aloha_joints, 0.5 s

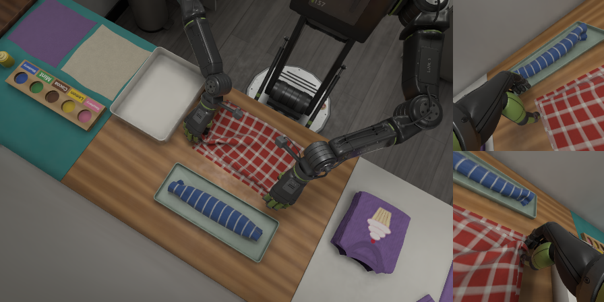R joints 84 37 -105 88 -134 59 -95, 601 -188 828, 2 5 -100, 97 -25 1, 20, tips 15 29 125, 21 65 126, 4 65 125, -12 65 122, -28 67 109. L joints 81 25 -83 66 66 -60 44, 654 112 900, -10 -14 -99, -99 7 9, 61, tips 15 -9 124, 21 -85 125, 4 -84 125, -12 -85 122, -27 -87 109. Torso joints 393. Base. Camera 875 40 1820, -26 -12 -96, -50 86 3
[1.411, 0.443, -1.448, 1.159, 1.158, -1.044, 0.760, 0.63, 0.015, -0.009, 0.124, 0.021, -0.085, 0.125, 0.004, -0.084, 0.125, -0.012, -0.085, 0.122, -0.027, -0.087, 0.109, 1.468, 0.640, -1.835, 1.530, -2.332, 1.022, -1.657, 0.21, 0.015, 0.029, 0.125, 0.021, 0.065, 0.126, 0.004, 0.065, 0.125, -0.012, 0.065, 0.122, -0.028, 0.067, 0.109, 0.393, 0.000, 0.000, 0.000]

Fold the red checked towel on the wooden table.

[1.411, 0.443, -1.448, 1.158, 1.157, -1.044, 0.760, 0.63, 0.015, -0.008, 0.125, 0.022, -0.085, 0.125, 0.004, -0.085, 0.125, -0.012, -0.085, 0.122, -0.027, -0.087, 0.109, 1.469, 0.637, -1.834, 1.528, -2.329, 1.024, -1.658, 0.04, 0.015, 0.038, 0.125, 0.021, 0.054, 0.126, 0.004, 0.055, 0.126, -0.012, 0.054, 0.122, -0.027, 0.056, 0.109, 0.393, 0.000, 0.000, 0.000]
